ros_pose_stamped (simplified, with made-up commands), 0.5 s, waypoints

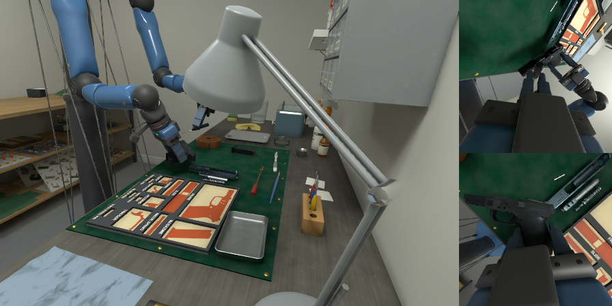R 484 -257 66, 25 37 -90, 83 -56 -1, 55. L 486 -85 133, -8 -69 -72, 22 -72 66, 12. Base. Camera 852 -989 374, -23 91 -34, 96 26 5
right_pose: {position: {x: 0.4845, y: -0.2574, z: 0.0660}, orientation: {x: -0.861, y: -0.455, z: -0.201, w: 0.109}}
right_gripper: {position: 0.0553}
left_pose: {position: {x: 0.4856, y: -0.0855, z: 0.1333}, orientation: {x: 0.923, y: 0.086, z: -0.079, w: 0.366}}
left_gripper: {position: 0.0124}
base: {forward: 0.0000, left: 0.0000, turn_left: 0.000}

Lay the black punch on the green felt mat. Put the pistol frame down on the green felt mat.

right_pose: {position: {x: 0.4845, y: -0.2568, z: 0.0670}, orientation: {x: -0.859, y: -0.458, z: -0.201, w: 0.111}}
right_gripper: {position: 0.0456}
left_pose: {position: {x: 0.4784, y: -0.1230, z: 0.1025}, orientation: {x: 0.860, y: 0.366, z: -0.159, w: 0.318}}
left_gripper: {position: 0.0001}
base: {forward: 0.0001, left: -0.0001, turn_left: 0.000}
